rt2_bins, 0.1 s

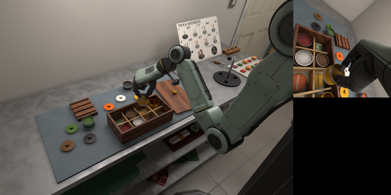R 490 -193 141, 10 -15 -98, 94 35 5, 2, tips 20 41 146, 22 71 147, 8 52 89, -13 49 79. Base. Camera 255 468 704, 24 -73 -64, -93 -35 5

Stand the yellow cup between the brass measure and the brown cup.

0 128 128 124 128 128 128 89 128 128 128 128 128 128 128 128 128 128 128 128 128 128 128
